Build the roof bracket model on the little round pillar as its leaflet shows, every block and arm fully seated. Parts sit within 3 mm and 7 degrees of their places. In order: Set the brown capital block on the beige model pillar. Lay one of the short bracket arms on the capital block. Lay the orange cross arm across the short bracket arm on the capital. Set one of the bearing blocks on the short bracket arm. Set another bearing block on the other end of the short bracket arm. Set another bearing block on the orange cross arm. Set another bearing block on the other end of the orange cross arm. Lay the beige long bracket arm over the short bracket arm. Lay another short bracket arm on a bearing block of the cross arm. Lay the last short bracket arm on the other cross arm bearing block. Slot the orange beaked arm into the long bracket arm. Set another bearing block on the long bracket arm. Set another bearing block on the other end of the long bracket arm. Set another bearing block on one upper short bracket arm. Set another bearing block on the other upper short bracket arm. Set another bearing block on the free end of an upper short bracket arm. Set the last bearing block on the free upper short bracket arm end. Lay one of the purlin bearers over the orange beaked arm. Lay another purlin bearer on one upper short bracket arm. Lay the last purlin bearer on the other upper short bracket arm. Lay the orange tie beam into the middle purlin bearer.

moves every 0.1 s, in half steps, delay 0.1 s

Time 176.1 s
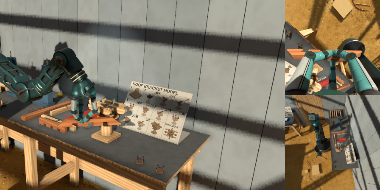C517 R449608497500600500401500514012t500491649i506504652m476514653e387592521

B474498588
B476498582
B477498574
B480498564
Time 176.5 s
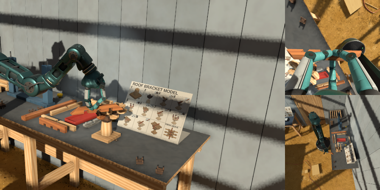C517 R451608535500600500400500491012t500492649i506504652m476514653e385592544

R500500497 B484499553
B487499541
R502500496 B491499528
R502500496 B495499515
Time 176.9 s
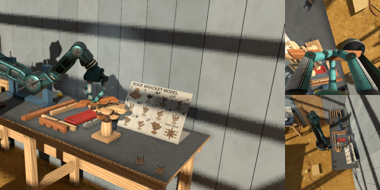C517 R448608557500600500403500478012t500492649i506504652m476514653e381592559

R501500494
hold
hold
hold
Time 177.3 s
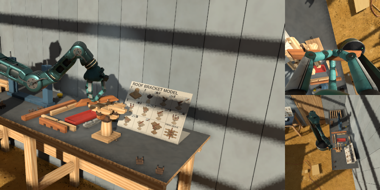C517 R448609559500600500403500476012t500492649i506504652m476514653e380592561

hold
R498498501
hold
hold
R509492534503494500500
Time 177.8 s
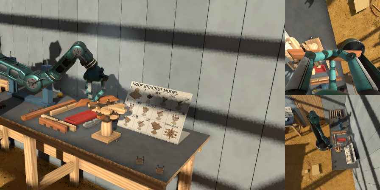C517 R448608559500600500403500476012t500492649i506504652m476514653e379592561

R517484570503488500500
R524480598503484500500
R526480607503484500500
R526488607504482502500
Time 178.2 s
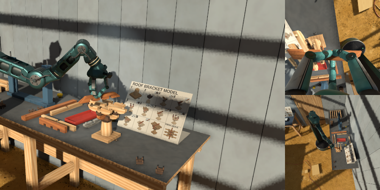C517 R451606570500600502405500470012t500492649i506504652m476514653e382588567

R525502603506482501500
R521536585506482501500
R517564566506484501500
R510578535503488500500
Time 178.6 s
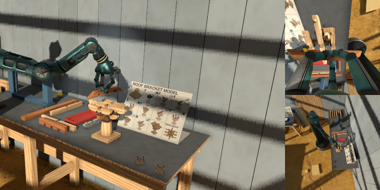C517 R456607591498600504409500458012t500492649i506504652m476514653e384582577

R504570515503492500500
R501542502
hold
hold
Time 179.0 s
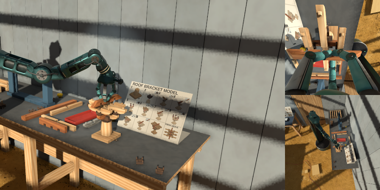C517 R457621596496600506412499452012t500492649i506504652m476514653e382586579

hold
R498506501499498496500
R497512502499498493500
R497512502
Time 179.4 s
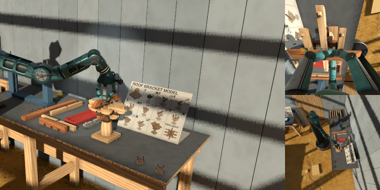C517 R457621596498600506412501452012t500492649i506504652m476514653e382587579

R498506501
R500504500
R500506500
R500506500
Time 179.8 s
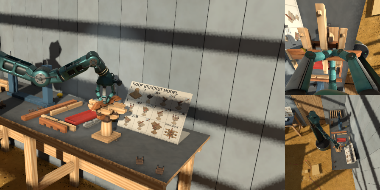C517 R457623596500600505413503452012t500492649i506504652m476514653e380591579

R500506500
R500504500
hold
R500502500
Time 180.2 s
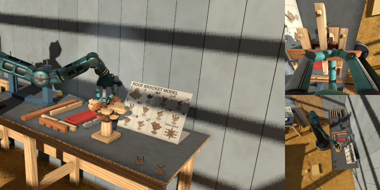C517 R457624596500600505413503452012t500492649i506504652m476514653e380591579

hold
hold
hold
R499504498
R499508498
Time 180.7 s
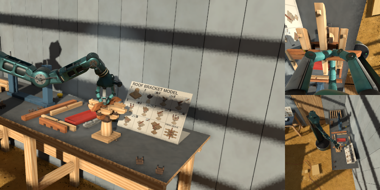C517 R457625596500600505413503452012t500492649i506504652m476514653e380591579

R500510500
R500508500
R500508500
R500508500
